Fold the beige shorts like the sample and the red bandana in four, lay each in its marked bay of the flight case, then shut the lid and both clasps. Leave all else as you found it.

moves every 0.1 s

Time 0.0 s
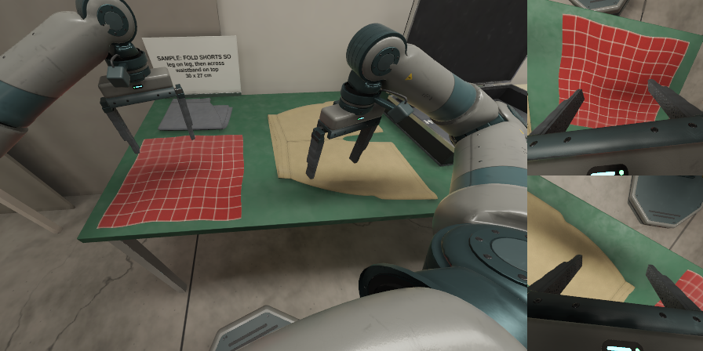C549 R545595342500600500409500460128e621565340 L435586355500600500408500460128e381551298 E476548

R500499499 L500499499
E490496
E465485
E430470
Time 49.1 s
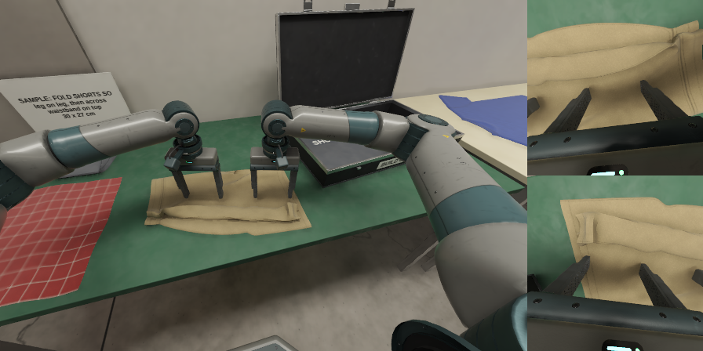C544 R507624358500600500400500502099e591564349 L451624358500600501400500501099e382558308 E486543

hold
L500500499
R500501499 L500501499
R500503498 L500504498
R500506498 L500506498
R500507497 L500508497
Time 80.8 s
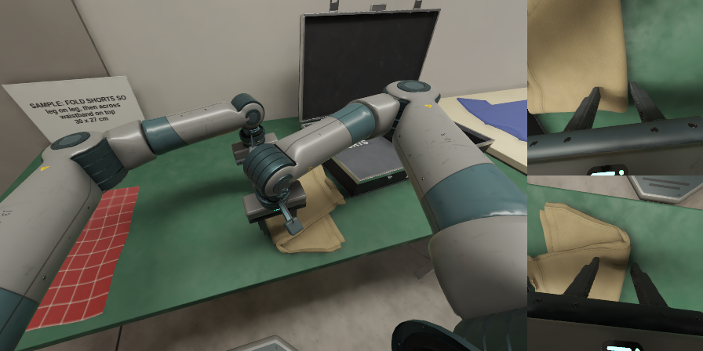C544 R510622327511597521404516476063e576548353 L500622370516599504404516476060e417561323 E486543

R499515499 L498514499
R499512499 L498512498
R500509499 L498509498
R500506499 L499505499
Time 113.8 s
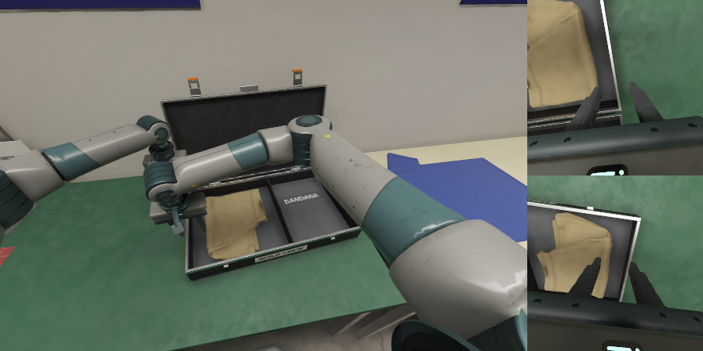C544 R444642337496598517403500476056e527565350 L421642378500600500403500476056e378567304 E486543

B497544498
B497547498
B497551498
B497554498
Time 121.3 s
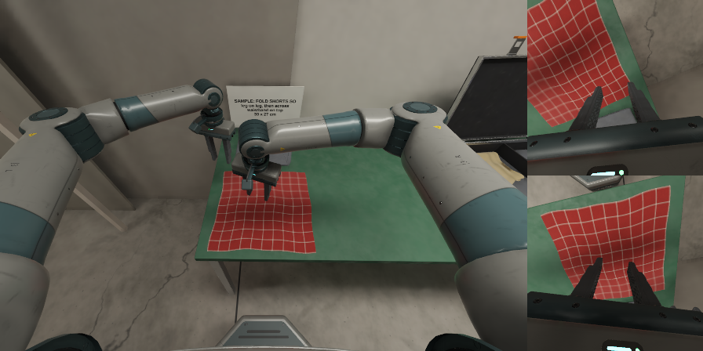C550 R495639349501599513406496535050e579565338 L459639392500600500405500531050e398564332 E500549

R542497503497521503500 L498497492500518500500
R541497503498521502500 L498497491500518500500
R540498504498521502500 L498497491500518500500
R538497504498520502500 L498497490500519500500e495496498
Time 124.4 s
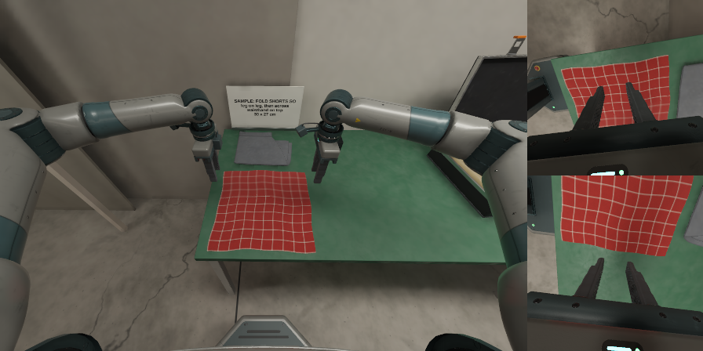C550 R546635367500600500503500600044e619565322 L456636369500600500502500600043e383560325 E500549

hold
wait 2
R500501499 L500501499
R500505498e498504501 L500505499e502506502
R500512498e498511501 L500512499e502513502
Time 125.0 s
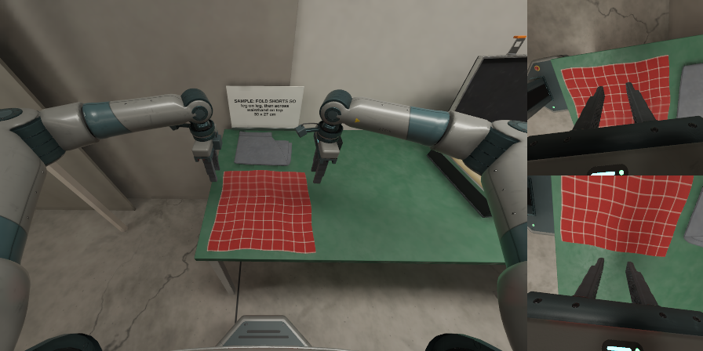C550 R546636367500600500503500600044e618566322 L456636369500600500502500600043e383561325 E500549

R500520499e498520501 L500520499e502521501
R500528499e498526501 L500527499e503526501
R500529499e498528501 L500529499e502528501
R500529499e498529501 L500529499e502529501
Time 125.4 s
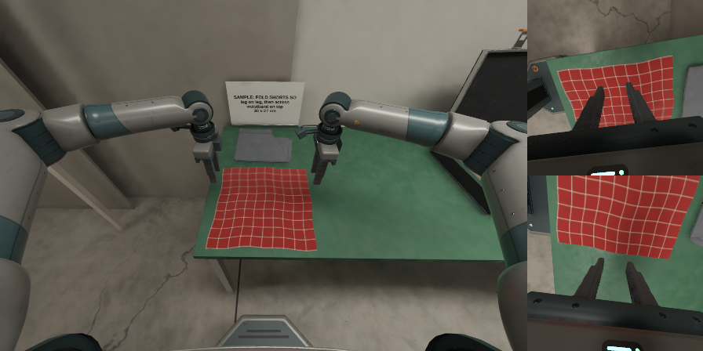C550 R546637367500600500503500600044e618566322 L456637369500600500502500600043e384561325 E500549

R500527499e498529501 L500527499e502529501
R500525499e498528501 L500525499e502528501
R500524499e498527501 L500524499e502527501
R500523499e498526501 L500524499e502526501
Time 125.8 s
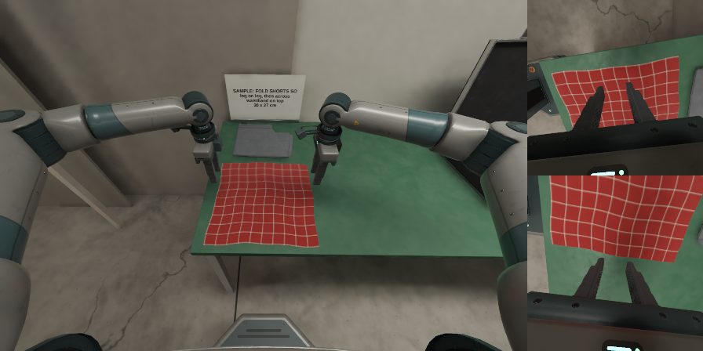C550 R546637367500600500503500600044e618566322 L456638369500600500502500600043e384561325 E500549

R500523499e498525501 L500523499e502525501
R500523499e498524501 L500523499e502524501
R500521499e498523502 L500521499e502523501
R500523499e498525502 L500523499e502526501
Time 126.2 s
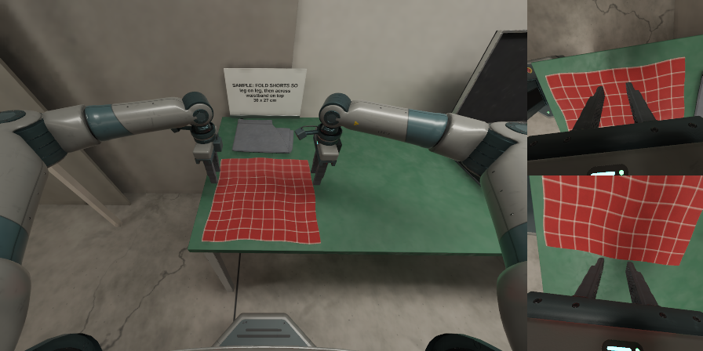C550 R546638367500600500503500600044e618567322 L456638369500600500502500600043e384562325 E500549

R500526499e498528502 L500526499e502529501
R500529499e498531501 L500529499e502531501
R500528499e498530501 L500527499e502529501
R500525499e498528501 L500525499e502527501
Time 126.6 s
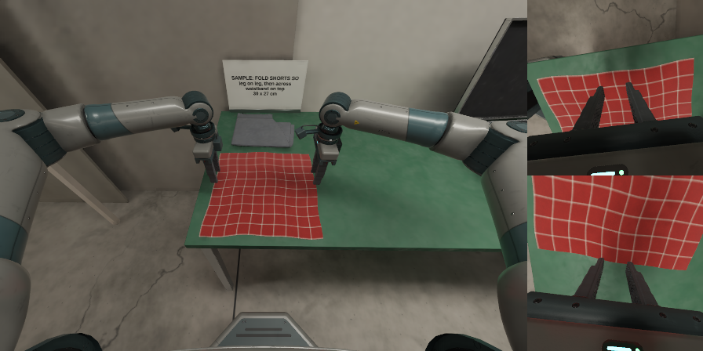C550 R546637367500600500503500600044e618566322 L456638369500600500502500600043e384561325 E500549

R500519499e498524502 L500519499e502524501
R500512499e498517502 L500513499e503518502
hold
hold
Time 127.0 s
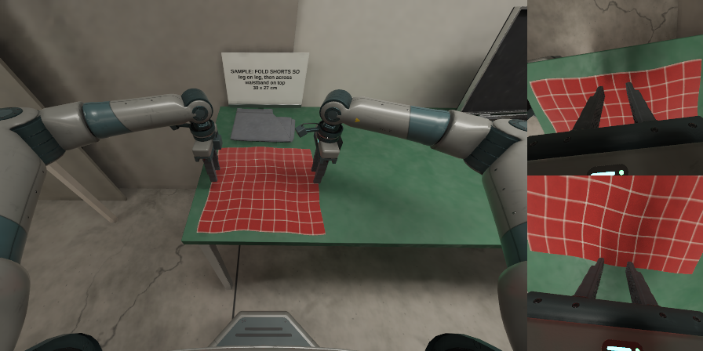C550 R546635367500600500503500600044e618565322 L456636370500600500502500600043e384560325 E500549

L500500498
hold
hold
hold
R500502499 L499501499
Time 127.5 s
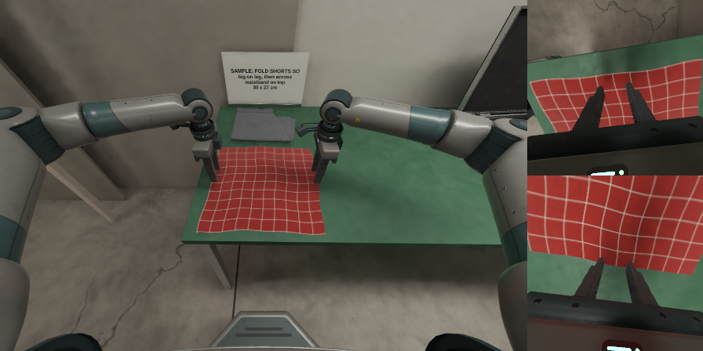C550 R546635367500600500503500600044e618565322 L456636370500600500502500600043e384560326 E500549

R500504499 L499503499
R500508500 L499507499
R500511500 L500511499
R500513500 L500513499
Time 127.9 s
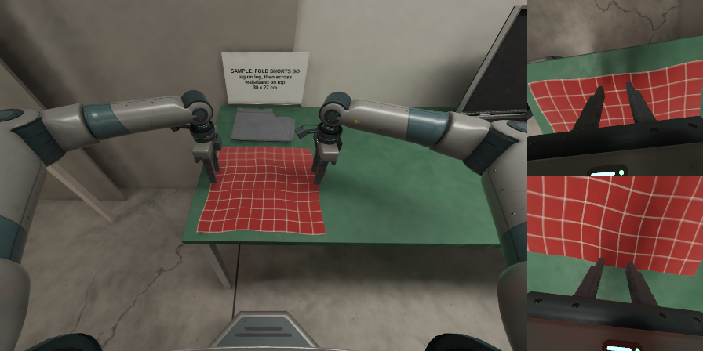C550 R546638368500600500503500600044e618566322 L456638369500600500502500600043e383561325 E500549

R500514501 L500514499
R500514501 L499514499
R500515501 L499515498
R500515500 L499515498
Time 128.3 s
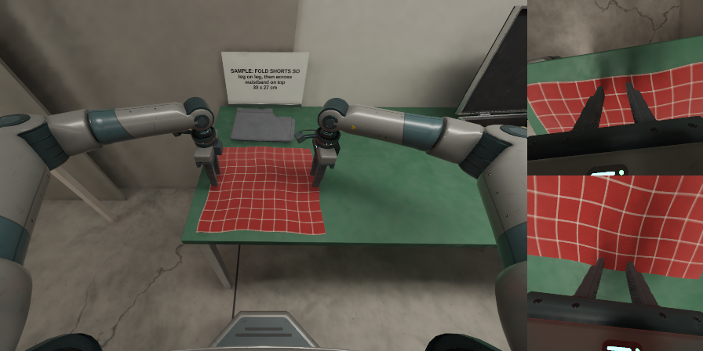C550 R546642368500600500503500600044e618568322 L456642369500600500502500600043e384564325 E500549

R500515500 L499514498
R501512500 L500511499
R501509500 L500508499
hold
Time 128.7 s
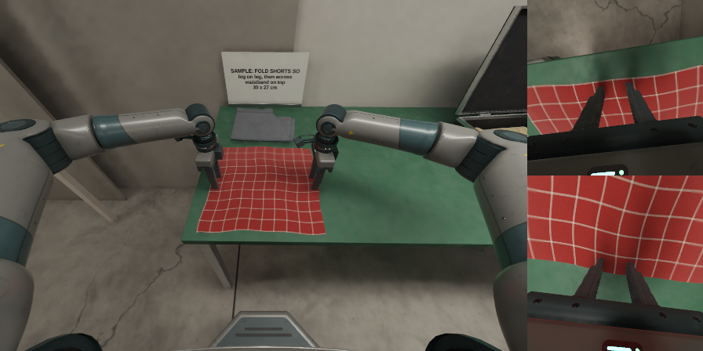C550 R546646368500600500502500600044e617571322 L456646369500600500502500600043e384566325 E500549

R500503499500500500497 L500502499
L500502499500501500497
hold
hold
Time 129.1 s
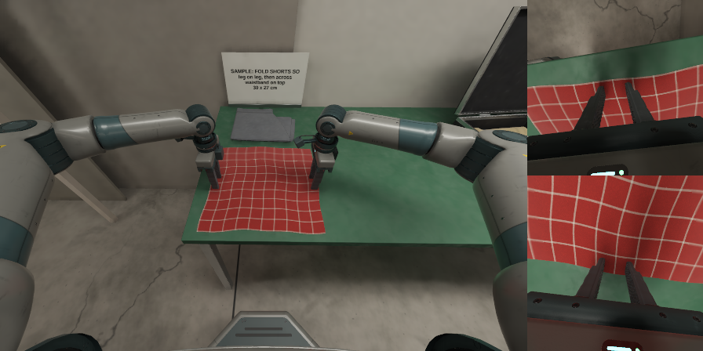C550 R546647369500600500502500600041e617571323 L456647370500600500503500600040e384566326 E500549

hold
hold
hold
R501503499500500500492 L499502499500499500493
hold
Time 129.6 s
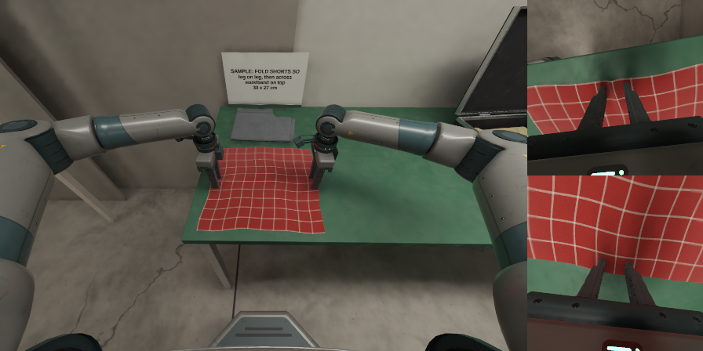C550 R546647369500600500502500600033e617571323 L456647370500600500503500600034e384566326 E500549

hold
hold
R500503499500500500496 L500502499500500500496
hold
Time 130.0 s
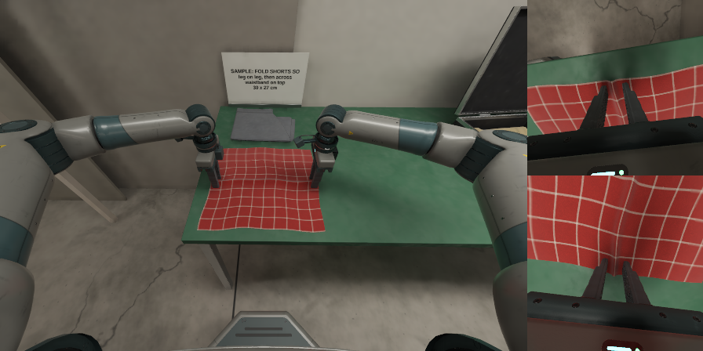C550 R546647369500600500502500600030e617571323 L456647370500600500502500600030e384566326 E500549

R500503499500500500494 L500502499500500500494
hold
R501503498500500500496 L499502499500500500495
hold
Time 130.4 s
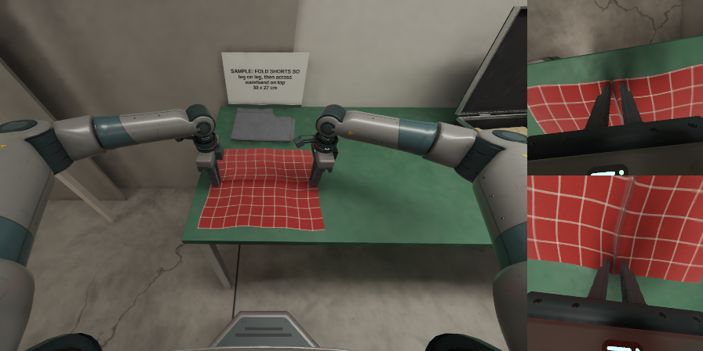C550 R546647369500600500502500600020e617571323 L456647370500600500502500600019e384566326 E500549

R501503498500500500494 L499502499500500500495
hold
R500503499500500500495 L500502499500500500495
hold
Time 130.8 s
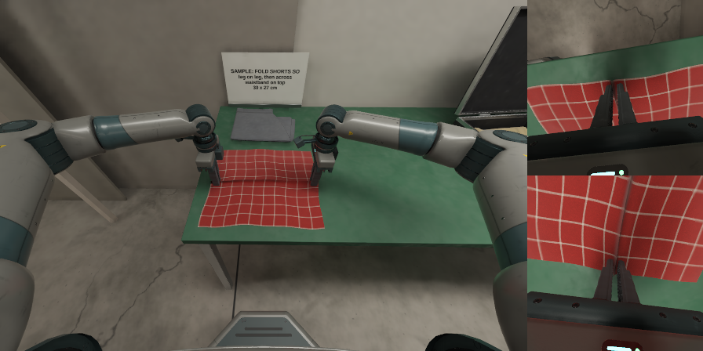C550 R546646369500600500502500600010e617571323 L456647370500600500503500600009e384566326 E500549

R500503499500500500497 L500502499500500500497
hold
R501503499500500500495 L499502499500500500495
hold
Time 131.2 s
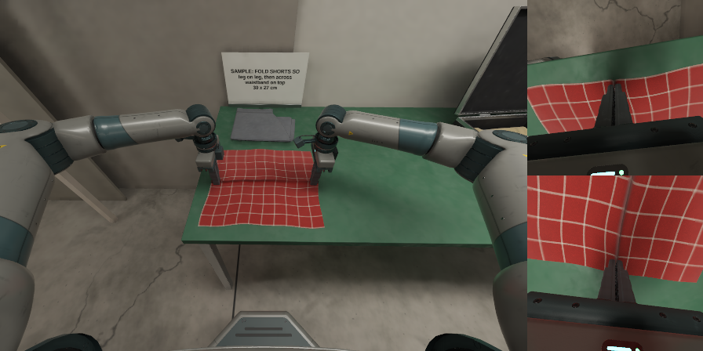C550 R546647369500600500502500600002e617571323 L456647370500600500503500600002e384566326 E500549

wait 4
R501500499 L499500500
R501497499 L499497500
R501492499 L499491500
R500485499 L500484499
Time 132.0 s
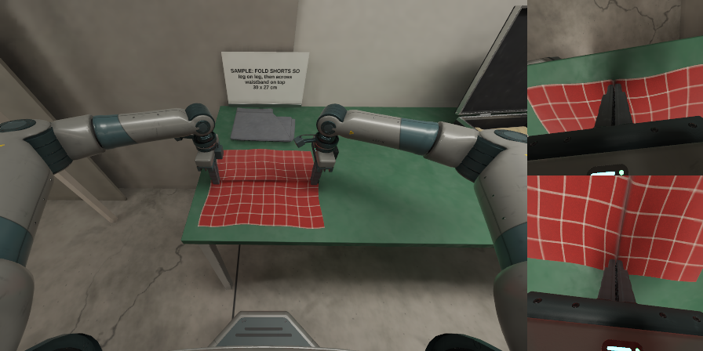C550 R546646369500600500502500600002e617570322 L456645369500600500503500600002e384566325 E500549

R500476499 L500475499
R501469499 L500469500
R501464501 L499464502
R501461502 L499461503e503478504
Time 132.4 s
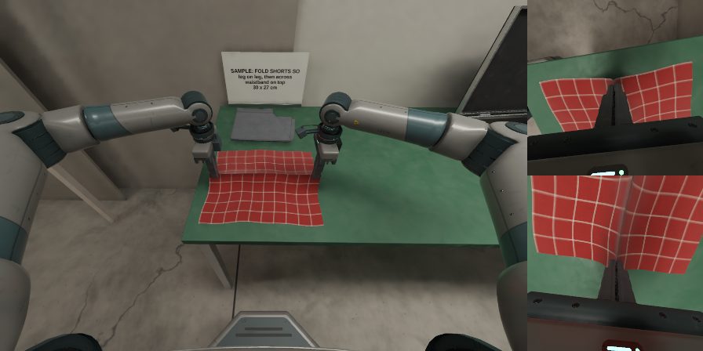C550 R546636369500600500502500600002e618566322 L456636370500600500503500600002e383562325 E500549

R501459503 L499460504e502476503
R501459503 L499458505
R501458504 L499458506
R500459506 L499458507
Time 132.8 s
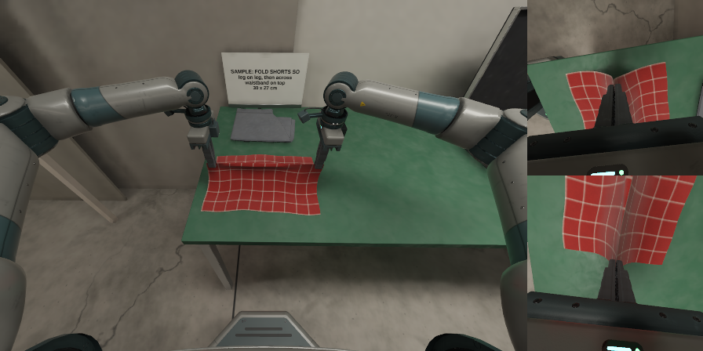C550 R547624370500600500502500600002e618560323 L456624372500600500503500600002e383555326 E500549

R501457509 L500457510
R501456512501500499500 L500456513501500501500
R501455515 L500455517
R501456517502500500500 L500457519502500500500
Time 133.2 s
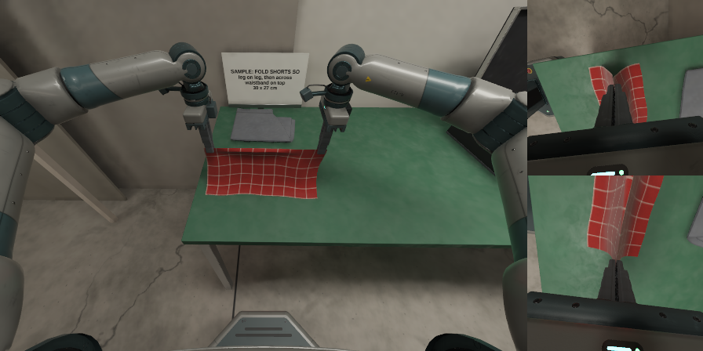C550 R547612374500600501502499600002e616553325 L456612375500600501503499600002e385548327 E500549

R501460521502500500500 L499461522502500500500
R501465523502500500500 L500466524502500500500
R501474525502500499500 L500474526502500501500
R501482528503500499500 L500481528503500501500e518488508
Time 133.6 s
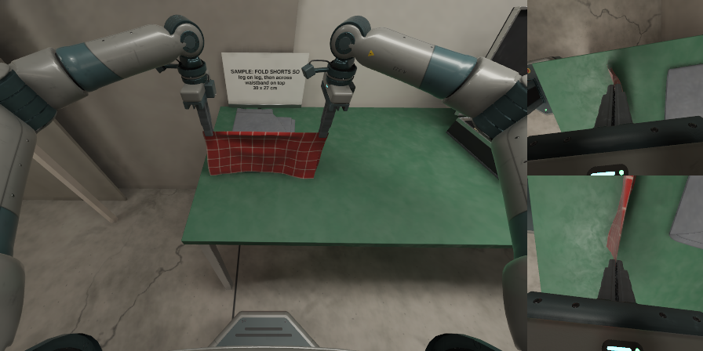C550 R547600382500600503502497600002e613547327 L456600384500600502503498600002e389543329 E500549

R501488531503500499500 L500487531e519491508
R501492534504500500500 L500491535504500500500e519494508
R501493536 L500494536504500500500
R502495536504500500500 L500495537504500500500
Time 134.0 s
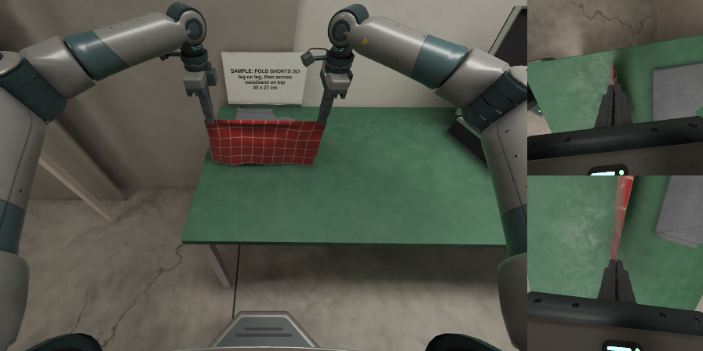C550 R547597393499600505502495600002e608545329 L456597395500600505503495600002e395540331 E500549

R502496533 L500497533
R501498528503500499500 L500498528503500501500
R501499521 L500499520
R501499514502500499500 L500499514
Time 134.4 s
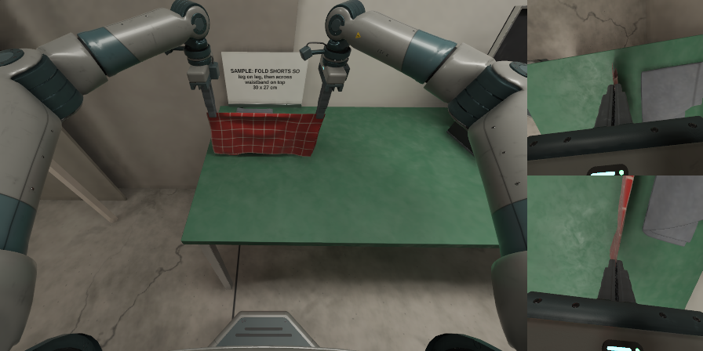C550 R547597402500600507502493600002e602544332 L456596404500600507503493600002e401539333 E500549

R501499507
L500499503501500500500
hold
hold
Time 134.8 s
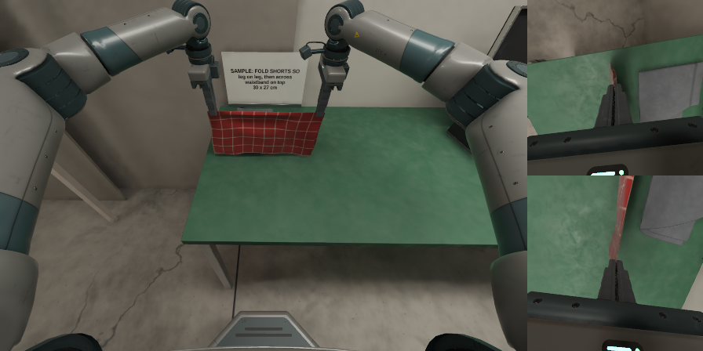C550 R547596403500600509502491600002e601544332 L456596405500600508503492600002e402540334 E500549

hold
hold
hold
hold
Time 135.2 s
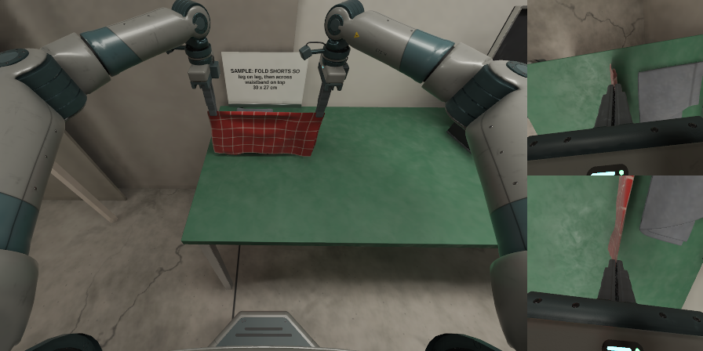C550 R547597403500600508502492600002e601544332 L456596406500600508503492600002e402540334 E500549

hold
hold
hold
hold
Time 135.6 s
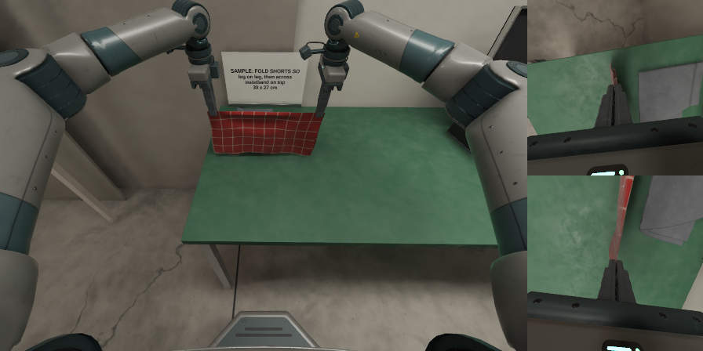C550 R547597403500600508502492600002e601544332 L456596406500600508503492600002e402540334 E500549

hold
hold
hold
hold
R500500498 L499500497
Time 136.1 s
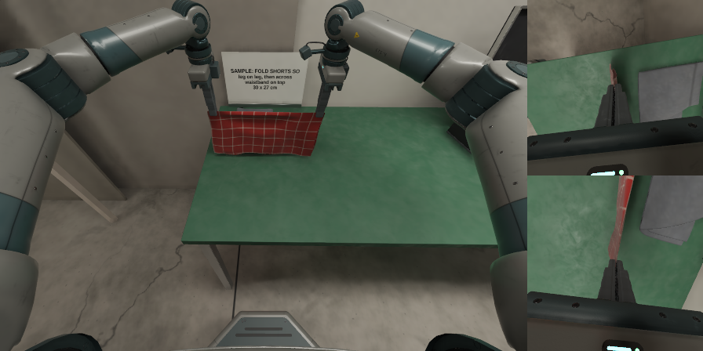C550 R547597403500600508502492600002e601544332 L456596406500600508503492600002e402540334 E500549

R500501496501500500500 L499501496501500500500
R500503493502500500500 L499503493502500500500
R501505490503500500500 L499505490503500500500
R501508487504500500500 L500508487504500500500
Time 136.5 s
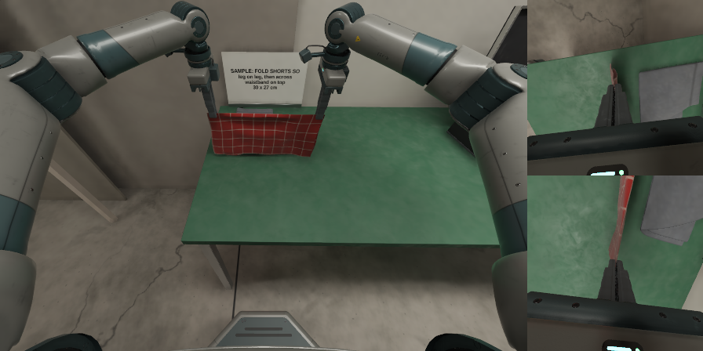C550 R547598402500599510502490599002e603544331 L456597404500600510503490599002e400540333 E500549

R501510484504500500500 L499511483504500500500
R500514481505500500500 L499514480505500500500
R500516478506500500500 L499517477506500500500
R500519475508500500500 L499519475507500500500e476510489
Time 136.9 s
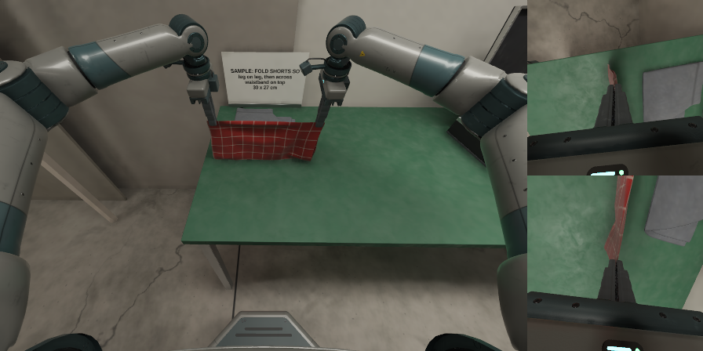C550 R547602397500599515502485599002e609547329 L456602399500599515503485599002e393543331 E500549

R500520474509500500500e522512487 L499520474508500500500e475511488
R500521473509500500500e522511487 L499521474509500500500e475511487
R500521473509500500500 L499522473509500500500
R500522474509500500500 L499522473509500500500
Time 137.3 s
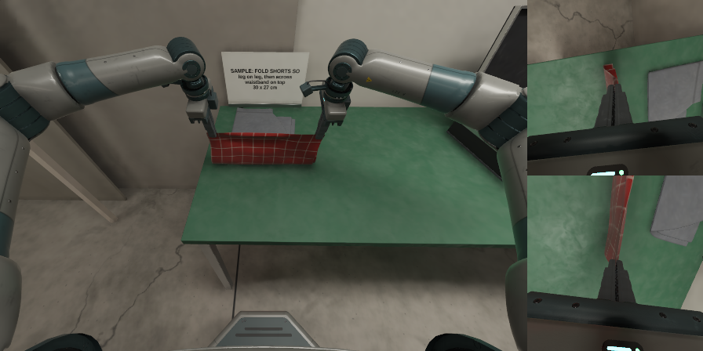C550 R547608389500597525502475597002e617551324 L456608392500597525503475597002e385546327 E500549

R500522474509500500500 L499522473509500500500
R500522474509500500500 L499522474509500500500
R500522474509500499500 L499523474509500500500
R500523474509500499500 L499523474509500500500
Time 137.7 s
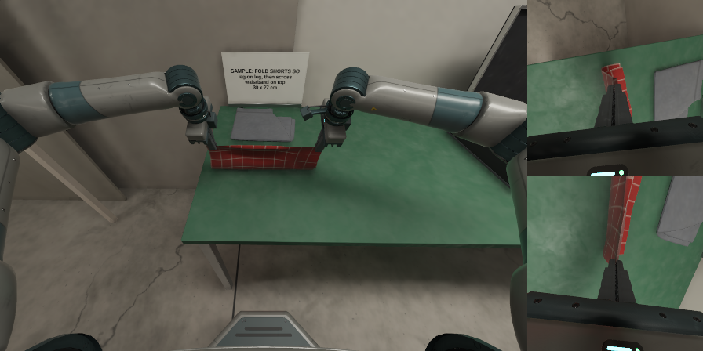C550 R547616381501593536502464593002e623555320 L456616383501593536503464593002e379550323 E500549

R500522475509500499500 L499523475509500500500
R500523475509500500500 L499523474509500500500
R500522474509500500500 L499523474509500500500
R500522474509500500500 L499522474509500500500
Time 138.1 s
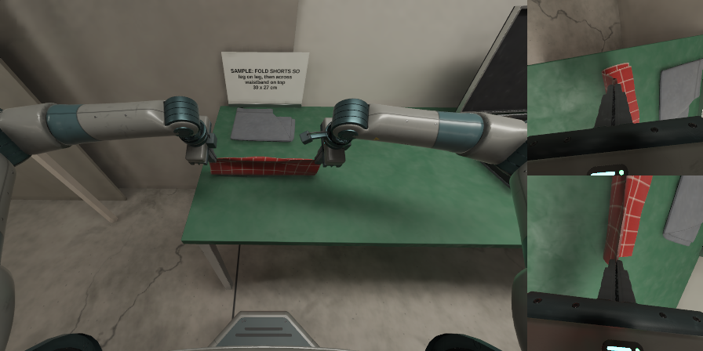C550 R547624373501589545502455589002e627561317 L456623375501589545503455589002e375556320 E500549

R500522474509500500500 L499522474509500500500
R500522474509500500500 L499522474509500500500
R500522474509501500500 L498522474509500500500e493520492
R500522474509501499500 L499522474509500500500
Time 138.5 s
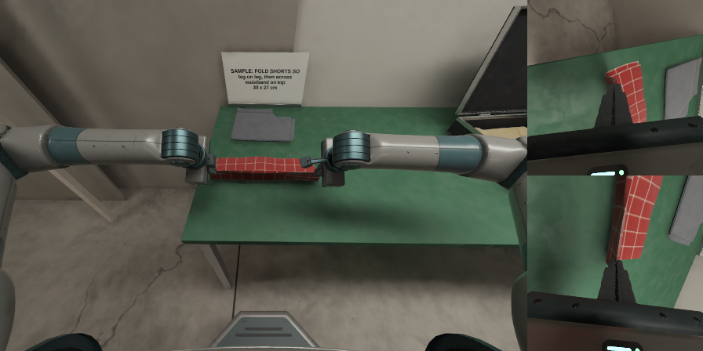C550 R546631365501585553502447585002e629568314 L455631368501585553503447585002e372563317 E500549

R500522474509500499500 L499522473509500500500
R500521475509500499500 L499521474509500500500
R501520475509500500500 L499521475508499500500
R500518477508500500500e500521493 L499518477508499500500
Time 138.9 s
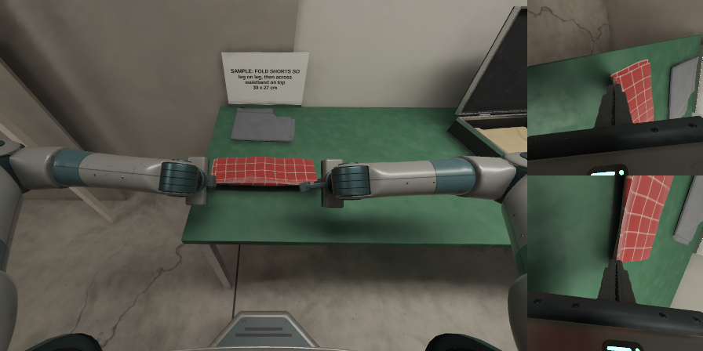C550 R546638358501579561502439579002e630576312 L455637360502579561502439579002e371570315 E500549

R500516479507500500500 L499516480507500500500
R500513483506500500500 L499513483506500500500
R500510487505500500500 L499511486505500500500
R500508490 L499507490
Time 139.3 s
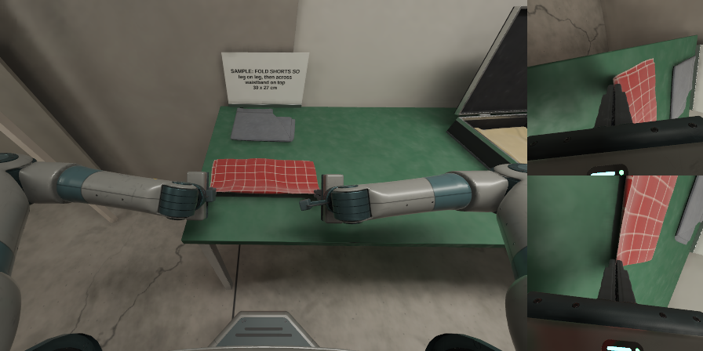C550 R546642353501575566502434575002e630581310 L455642355502576566502434575002e370577313 E500549

R501505493502501499500 L499505493
hold
hold
R500500498501500500500 L499500498
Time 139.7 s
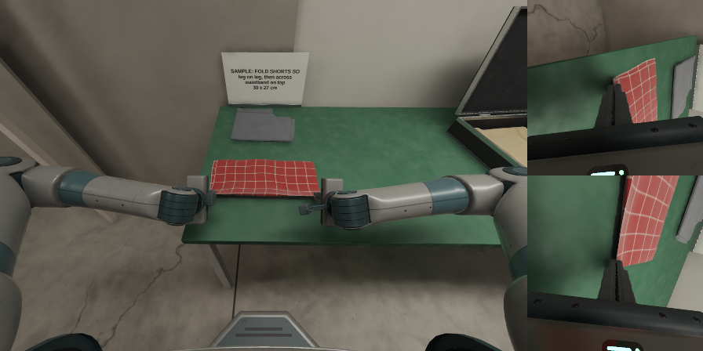C550 R546643352502575567502433575002e629583309 L455643354502575566502434575002e370578312 E500549

hold
R501499499
hold
R501499500500500499514 L499499499501499500515
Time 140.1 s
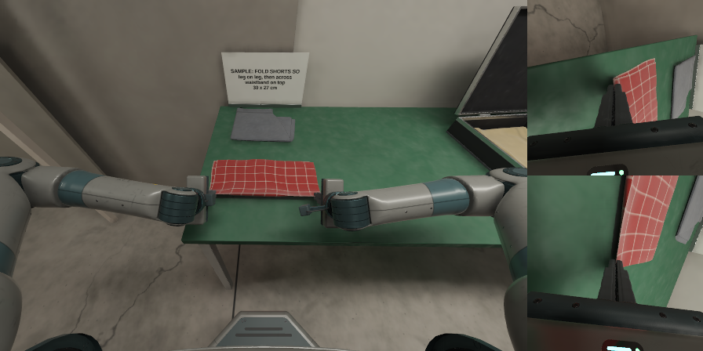C550 R546643352501574567502433574005e629583309 L455643354502575566502434575002e370579312 E500549

R501498501500500499508 L499499500500499500508
R500497501499500500504 L500498501500500500518
R499496501 L500496501499500500500
R500495499498500500512 L501494500498500500503
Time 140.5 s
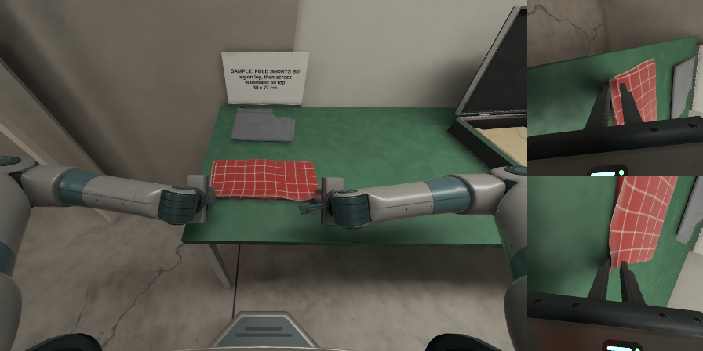C550 R546643352501575566502434575020e630583309 L455643354502575566502434575020e370578312 E500549

R500493495496500500500 L500492495496500500500
R500490491494500500500 L500490490494500500500
R499486485492500500500 L500486484492500500500
R499483481491500500500 L500483481491500500503
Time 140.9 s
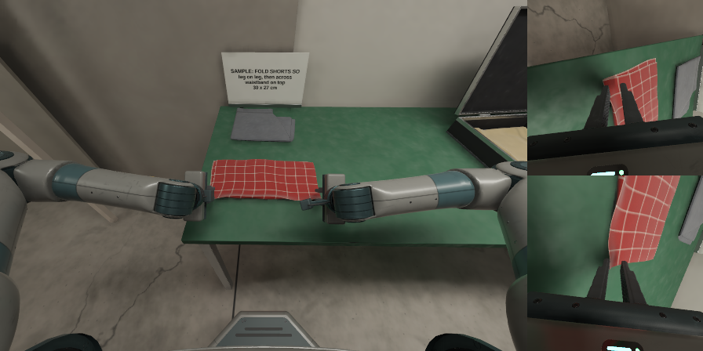C550 R546640350501578562502438578022e630580310 L455640352502578562502438578021e370575313 E500549

R499481480490500500500 L500481480490500501500e499479506
R500482482491500500503 L500482483491500501500e500479506
R500486488493500500500 L500486488e500483505
R500492493 L500492493496500500500
